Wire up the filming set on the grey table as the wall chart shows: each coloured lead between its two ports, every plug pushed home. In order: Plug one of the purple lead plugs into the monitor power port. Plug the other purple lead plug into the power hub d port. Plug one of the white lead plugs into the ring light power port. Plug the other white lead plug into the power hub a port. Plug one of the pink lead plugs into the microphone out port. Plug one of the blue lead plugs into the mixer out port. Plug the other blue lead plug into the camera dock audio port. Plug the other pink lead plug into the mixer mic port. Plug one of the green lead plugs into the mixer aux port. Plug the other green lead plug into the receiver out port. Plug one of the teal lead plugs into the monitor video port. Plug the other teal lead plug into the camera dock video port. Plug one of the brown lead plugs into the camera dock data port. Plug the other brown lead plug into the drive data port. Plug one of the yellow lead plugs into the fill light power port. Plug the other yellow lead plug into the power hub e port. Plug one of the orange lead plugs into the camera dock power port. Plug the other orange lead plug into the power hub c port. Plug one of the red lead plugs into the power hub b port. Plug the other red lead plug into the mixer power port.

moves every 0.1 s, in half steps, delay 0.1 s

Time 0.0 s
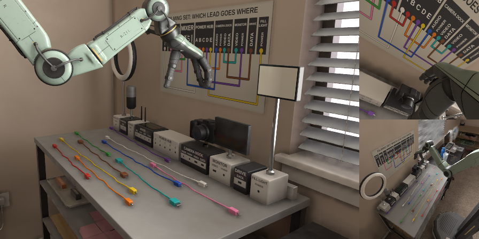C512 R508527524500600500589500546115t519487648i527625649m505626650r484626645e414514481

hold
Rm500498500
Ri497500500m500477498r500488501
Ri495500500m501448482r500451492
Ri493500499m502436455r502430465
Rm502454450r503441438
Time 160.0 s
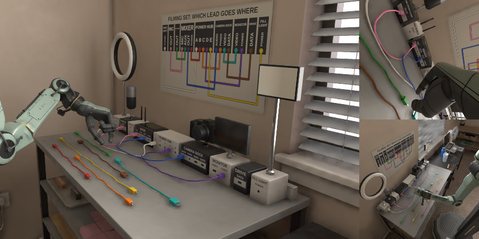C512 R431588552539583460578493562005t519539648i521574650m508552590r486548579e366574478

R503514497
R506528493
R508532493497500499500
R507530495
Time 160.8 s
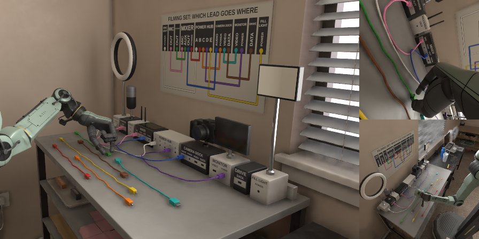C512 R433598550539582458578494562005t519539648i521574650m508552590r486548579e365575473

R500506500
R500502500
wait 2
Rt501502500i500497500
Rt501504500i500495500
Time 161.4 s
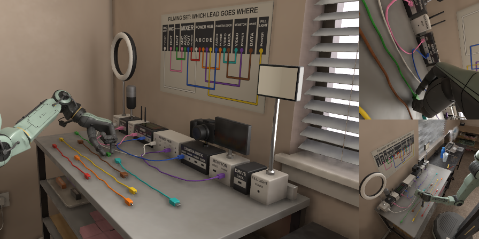C512 R433599550539582459578494562005t519539648i521574650m508552590r486548579e365575473

hold
Rt501504500i501495500
Rt501503499i500497499
Rt502508498i502492497m500500497r500500498
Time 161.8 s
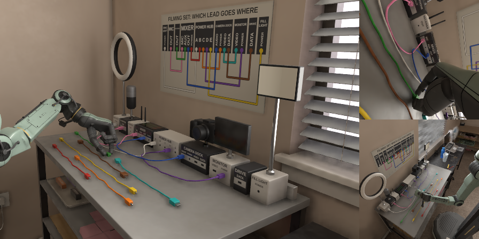C512 R433599550539582459578494562001t518541649i521570651m508552590r486548579e365575473

Rt502513496i502487495m500499496r500500496
Rt502509497i501491497
Rt502508498i501494498m500500496r500500496
Rt502505499i501496499m500500496r500500497
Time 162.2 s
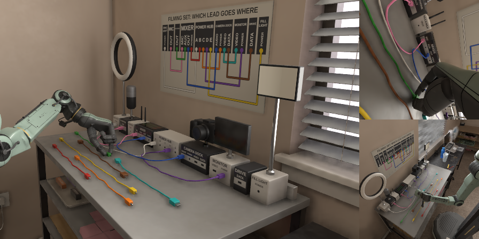C512 R433599550539582459578494562000t518542648i522569650m508552586r486548576e365575473

Rm500500496r500501497
Rm500500496r500501497
Rm500500496r500501497
R500494500
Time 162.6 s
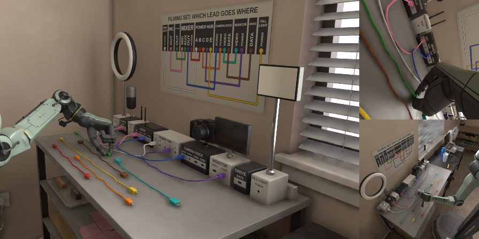C512 R433599550539582459578494562000t518541648i522569650m508552581r486549572e365575473

R500478500m500501498r500501498
R502464506500494500500
R503458514500486500500
R506458519502478499500
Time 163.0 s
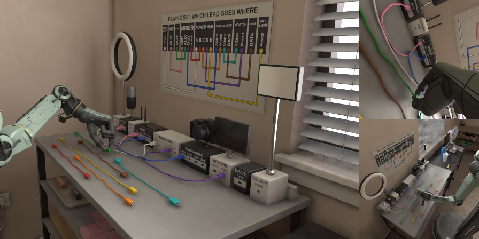C512 R433592552541582461575493566001t519541649i522569650m508553578r486551569e366575475

R504462522502470499500t501506498i500494498
R504470522500464500500t502508498i501493498m500501499r500501499
R505476524500462500500t502509497i501491497m500501498
R508484525502464499500t502510497i502490497r500501499
